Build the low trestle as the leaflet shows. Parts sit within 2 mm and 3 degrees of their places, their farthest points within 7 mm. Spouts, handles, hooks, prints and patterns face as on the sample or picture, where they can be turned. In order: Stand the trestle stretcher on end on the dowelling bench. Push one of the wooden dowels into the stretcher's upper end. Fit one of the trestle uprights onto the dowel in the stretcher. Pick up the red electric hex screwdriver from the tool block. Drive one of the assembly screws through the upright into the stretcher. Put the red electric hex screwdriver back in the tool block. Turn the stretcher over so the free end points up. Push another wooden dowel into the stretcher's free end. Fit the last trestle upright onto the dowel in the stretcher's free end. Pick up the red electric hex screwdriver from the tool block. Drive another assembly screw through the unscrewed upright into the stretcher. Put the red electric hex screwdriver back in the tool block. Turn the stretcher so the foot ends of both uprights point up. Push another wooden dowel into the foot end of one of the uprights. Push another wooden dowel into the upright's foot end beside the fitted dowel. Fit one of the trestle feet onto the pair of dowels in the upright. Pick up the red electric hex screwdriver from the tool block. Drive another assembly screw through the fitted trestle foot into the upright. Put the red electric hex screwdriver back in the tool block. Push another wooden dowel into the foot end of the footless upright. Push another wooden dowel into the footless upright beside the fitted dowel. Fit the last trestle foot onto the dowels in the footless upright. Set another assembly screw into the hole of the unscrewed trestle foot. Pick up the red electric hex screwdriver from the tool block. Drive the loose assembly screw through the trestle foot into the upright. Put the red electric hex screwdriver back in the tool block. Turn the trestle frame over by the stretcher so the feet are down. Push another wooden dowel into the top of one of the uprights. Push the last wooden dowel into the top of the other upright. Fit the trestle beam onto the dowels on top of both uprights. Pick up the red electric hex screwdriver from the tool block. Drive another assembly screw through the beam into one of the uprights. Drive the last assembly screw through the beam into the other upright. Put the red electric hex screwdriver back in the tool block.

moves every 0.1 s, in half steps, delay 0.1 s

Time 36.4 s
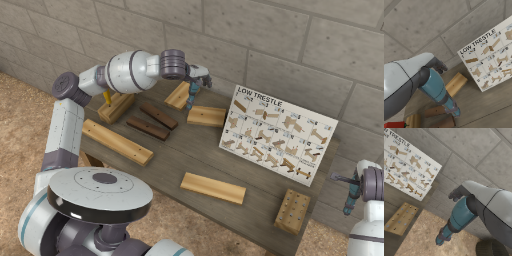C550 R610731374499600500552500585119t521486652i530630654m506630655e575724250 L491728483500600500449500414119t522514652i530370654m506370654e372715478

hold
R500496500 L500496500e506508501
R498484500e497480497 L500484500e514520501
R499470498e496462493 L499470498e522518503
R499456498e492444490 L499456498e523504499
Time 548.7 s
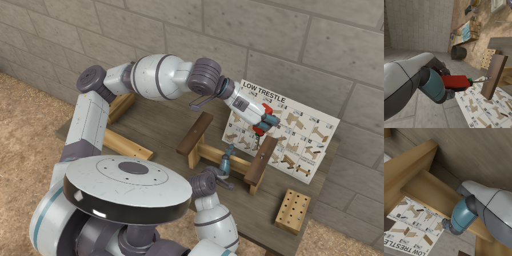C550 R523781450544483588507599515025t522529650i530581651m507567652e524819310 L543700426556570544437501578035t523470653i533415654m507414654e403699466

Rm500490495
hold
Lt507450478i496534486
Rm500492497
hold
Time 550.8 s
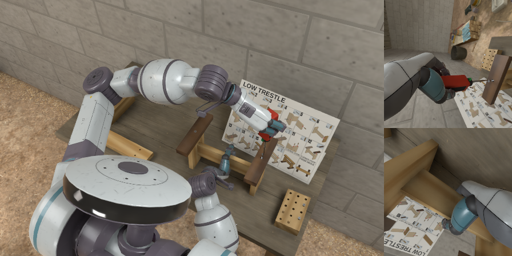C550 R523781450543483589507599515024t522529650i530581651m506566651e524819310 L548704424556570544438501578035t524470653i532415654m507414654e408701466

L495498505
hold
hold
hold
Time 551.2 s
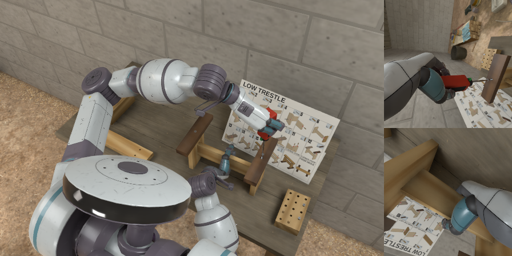C550 R523781450543483589507599515024t522529650i530581651m506566651e524819310 L547704425556570544438501578035t524470653i532415654m507414654e407701466

hold
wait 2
L500502500
L498504500
L498506500
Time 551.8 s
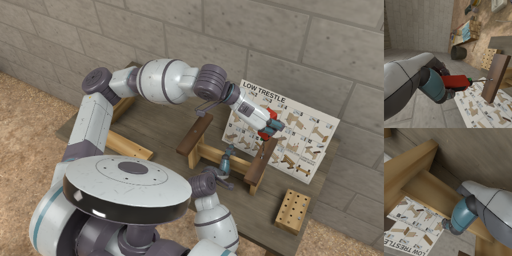C550 R523781450543483589507599515024t522529650i530581651m506566651e524819310 L547704425556570544438501578035t524470653i532415654m507414654e407702466

L500506500
L500506500
hold
hold
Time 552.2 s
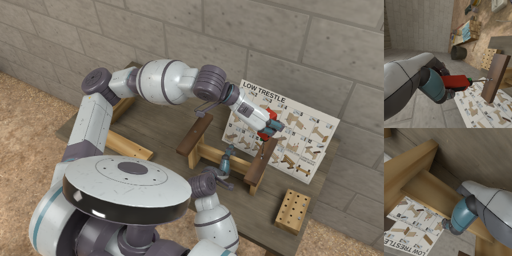C550 R523781450543483588507599516024t522529650i530581651m506566651e524819310 L547704424556570544438501578035t524470653i532415654m507414654e407702466

hold
hold
Rt503543486m501493498
hold
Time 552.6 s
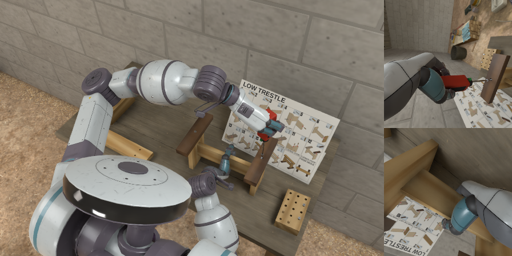C550 R523781450543483589507599515024t522529650i530581651m506566651e524819310 L547705425556570544438501578035t524470653i532415654m507414654e407702466

hold
hold
Lt504450478
hold
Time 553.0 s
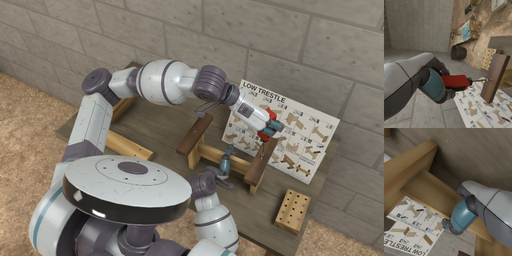C550 R523781450543483589507599515024t522529650i530581651m507566651e524819310 L547705425556570544437501578035t524470653i532415654m507415654e407702466

hold
L500508500
L500514500
L500514500
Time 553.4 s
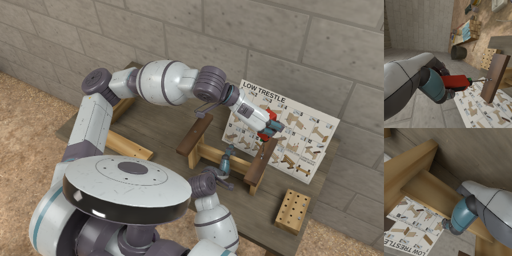C550 R523781450543483588507599516024t522529650i530581651m507566651e524819310 L547705424556570544437501578035t523470653i531415654m506414654e406703466

hold
L501514502
L501514502
L501514502
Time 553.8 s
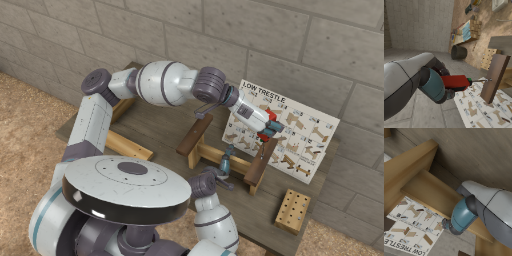C550 R523781450543483588507599516024t522529650i530581651m507566651e524819310 L547705424556570544437501578035t523470653i531415654m506414654e406703466

hold
L501514502
L501514502
hold
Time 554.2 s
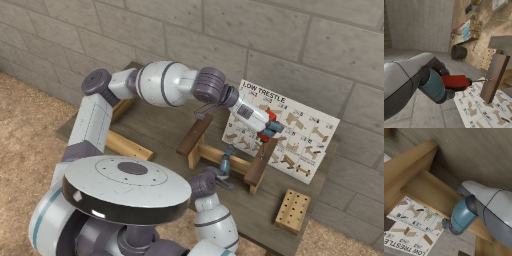C550 R523781450543483588507599516024t522529650i530581651m507566651e524819310 L547706424556570544437501578035t523470653i531415654m506414654e406703466

L502514500
hold
Le498498500
L501514502
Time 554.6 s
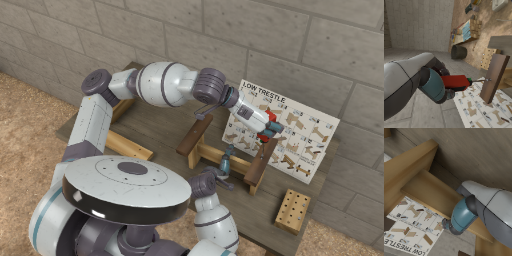C550 R523781450543483589507599516024t522529650i530581651m507566651e524818309 L547706424556570545437501577035t523470653i531415654m506414654e406703466

hold
hold
L502512500
L502512500
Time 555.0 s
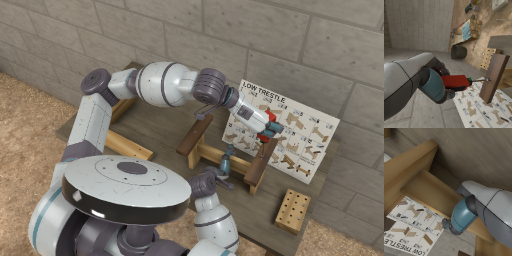C550 R523781450543483589507599516024t522529650i530581651m507566651e524818309 L547707424556570545437501577035t524470653i531415654m506414654e406703466

L502512500
hold
L502512500
hold
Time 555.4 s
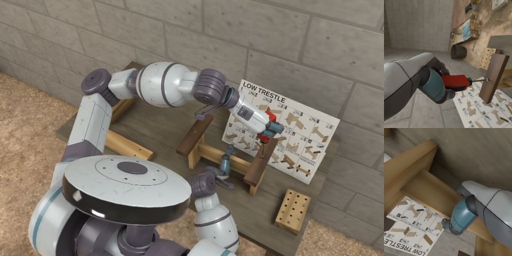C550 R523781450543483589507599516024t522529650i530581651m507566651e524818309 L547707425556570545436501577035t524470653i531415654m506415654e406703466

L500512500
hold
hold
L502512500
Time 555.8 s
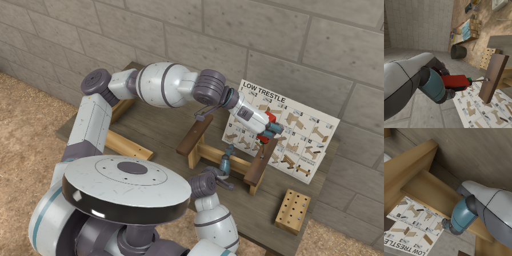C550 R523781450543483589507599516024t522529650i530581651m507566651e524818309 L547708424555570545436501577035t524470653i531414654m506415654e406703466

Lt503451479i498535486m501518493
hold
L502510500
L502510500
